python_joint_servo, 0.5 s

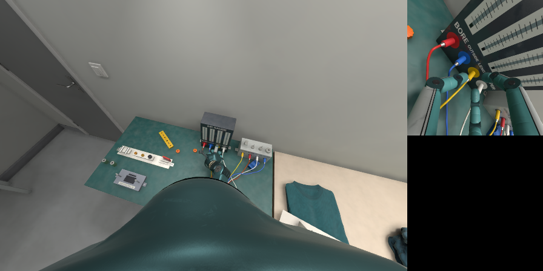R joints 26 -6 90 45 -58 19, 502 -117 888, 82 -30 -48, -7 -90 44, 31, tips 0 -25 153, 21 12 153, -20 12 152. Torso joints 802. Base. Camera 101 -5 1685, 55 -4 -83, -7 -100 0
arm.servo_j([0.453, -0.112, 1.576, 0.789, -1.021, 0.339])
arm.gripper.move(0.031)
arm.move_thumb(0.000, -0.025, 0.153)
arm.move_index(0.021, 0.012, 0.153)
arm.move_middle(-0.020, 0.012, 0.152)
torso.move(0.802)
base.move(0.000, 0.000, 0.000)

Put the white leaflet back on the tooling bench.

arm.servo_j([0.446, -0.108, 1.694, 0.692, -1.190, 0.533])
arm.gripper.move(0.030)
arm.move_thumb(0.000, -0.023, 0.153)
arm.move_index(0.020, 0.011, 0.153)
arm.move_middle(-0.021, 0.012, 0.153)
